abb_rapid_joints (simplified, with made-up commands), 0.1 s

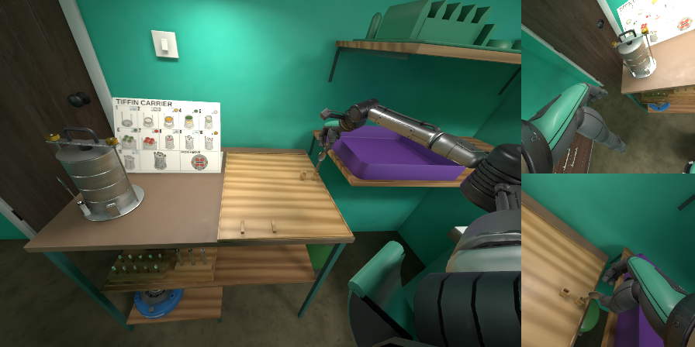R joints 127 88 -118 76 76 -50 22, 515 -658 174, 9 -4 -100, 87 -49 10, 23, tips 15 28 124, 24 66 125, 7 66 125, -10 40 66, -21 39 60. L joints 72 55 -25 122 66 -110 43, 458 244 330, 0 0 -100, -100 0 0, 96, tips 15 12 123, 21 -106 124, 4 -106 125, -13 -107 122, -28 -104 102. Torso joints 232. Base. Head -35 29. Camera 136 -52 499, 64 -50 -59, -57 -82 8
T_ROB_R: MoveAbsJ [126.6,88.4,-117.9,76.1,76.2,-50.3,21.9], v10, fine, tool0;
T_ROB_R: g_MoveTo 23.4;
T_ROB_R: Set_thumb [15.0,27.8,124.0];
T_ROB_R: Set_index [24.1,66.0,125.3];
T_ROB_R: Set_middle [6.7,66.5,125.3];
T_ROB_R: Set_ring [-9.6,39.8,65.9];
T_ROB_R: Set_little [-21.5,39.3,59.5];
T_ROB_L: MoveAbsJ [71.7,55.2,-25.3,122.1,66.1,-110.5,43.5], v10, fine, tool0;
T_ROB_L: g_MoveTo 96.0;
T_ROB_L: Set_thumb [15.1,12.0,123.1];
T_ROB_L: Set_index [21.1,-105.7,124.2];
T_ROB_L: Set_middle [4.0,-106.2,125.3];
T_ROB_L: Set_ring [-12.5,-106.9,121.5];
T_ROB_L: Set_little [-28.1,-104.4,102.2];
Set_torso [232.0];
Set_base [0.0,0.0,0.0];
Set_head [-35.1,29.4];

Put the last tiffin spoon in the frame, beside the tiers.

T_ROB_R: MoveAbsJ [124.1,89.2,-118.8,77.8,75.0,-47.3,24.3], v150, fine, tool0;
T_ROB_R: g_MoveTo 23.5;
T_ROB_R: Set_thumb [15.1,27.6,124.0];
T_ROB_R: Set_index [24.1,66.1,125.3];
T_ROB_R: Set_ring [-9.7,39.8,65.5];
T_ROB_R: Set_little [-20.9,39.4,59.0];
Set_base [0.0,-0.1,0.0];
Set_head [-35.0,29.4];
